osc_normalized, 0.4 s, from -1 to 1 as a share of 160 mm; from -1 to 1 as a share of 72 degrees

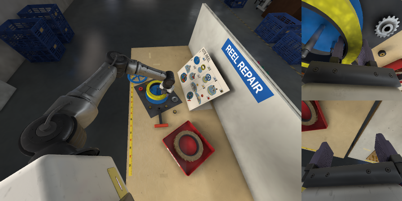R 400 -340 361, 0 0 -100, 0 -100 0, 94. L 562 332 75, 0 0 -100, 35 -94 0, 32. Head 52 60. Camera 200 52 741, 30 39 -87, 79 -61 0

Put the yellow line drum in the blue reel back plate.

[0.000, 0.000, 0.000, 0.000, 0.000, 0.000, -1.00, -0.002, -0.002, -0.065, 0.000, 0.000, 0.000, 1.00, 0.000, 0.000]
